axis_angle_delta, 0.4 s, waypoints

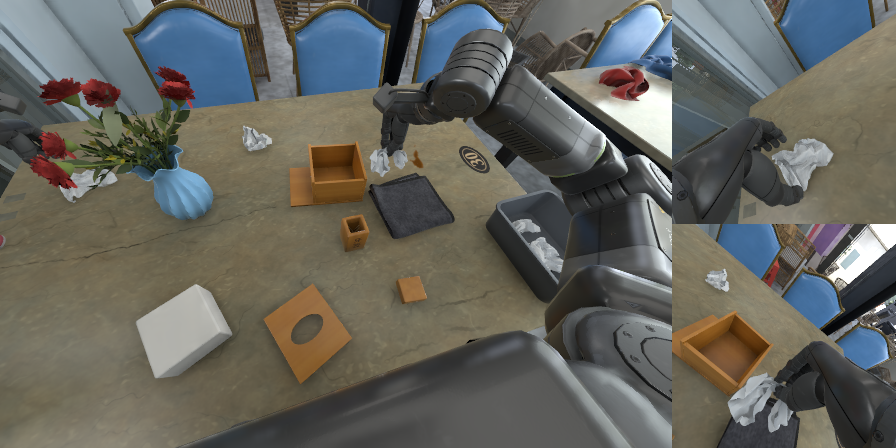R 485 -256 165, 0 0 -100, 100 -2 0, 0, tips 16 39 124, 22 50 126, 3 45 125, -12 47 121, -28 88 110. L 688 484 94, -1 0 -100, -98 -21 1, 69, tips 15 -5 124, 21 -89 125, 4 -88 125, -13 -89 122, -27 -91 109. Base. Camera 139 -21 498, 48 -18 -86, -27 -96 4

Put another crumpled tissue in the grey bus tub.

right position: -1.7 1.5 -1.3; rotation: 0.12 0.14 0.98 1.3; thumb: 0.4 3.6 -1.9; index: -0.4 -2.2 -1.1; middle: 0.2 -0.9 -0.6; ring: 0.0 0.0 0.0; little: 0.0 0.0 0.0
left position: 2.5 0.2 -1.4; rotation: 0.11 -0.24 0.96 2.0; gripper: 6.9; thumb: 0.0 0.0 0.0; index: 0.0 0.0 0.1; middle: 0.0 0.0 0.0; ring: 0.0 0.0 0.0; little: -0.1 0.1 0.0
base: 0.0 0.0 0.0
